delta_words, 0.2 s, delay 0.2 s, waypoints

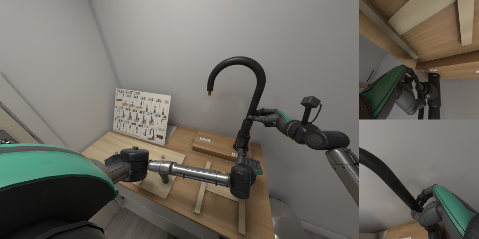R 293 306 418, -68 40 61, 66 -1 75, 19, tips 22 31 123, 22 66 125, 5 64 125, -10 43 56, -22 42 51. L 253 436 333, 36 0 93, -46 -87 18, 8, tips 18 -31 107, 19 -62 107, 6 -45 62, -10 -43 56, -22 -41 51. Base. Head 32 31. Camera 1340, -3 59 81, 100 5 0

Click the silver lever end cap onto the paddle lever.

R down 1 away 1 cw 1 close 15t503535482i498481493m500483493r500500500l500500500 L right 2 away 7 close 8t503478488i504521486m500501501r500500501l501500501 B500500500
